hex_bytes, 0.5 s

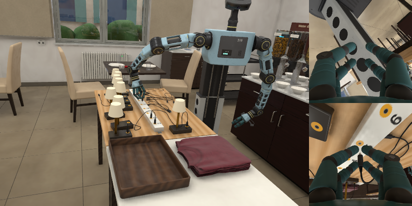R -68 577 1617, 33 91 -23, 65 -4 76, 4, tips 18 -10 131, 19 10 131, -19 12 132, -19 -11 132. L 741 798 1699, -77 63 -1, -43 -53 -73, 17, tips 19 17 131, 19 -17 131, -19 -16 131, -19 17 131. Base. Camera 1465, 2 36 93, 100 -7 0

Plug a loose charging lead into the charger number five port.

8798018A280C7DC7F2F768008008008008008008007E67E680080E7FF800800800800800800D79800800800800800800800800800800800800800800800
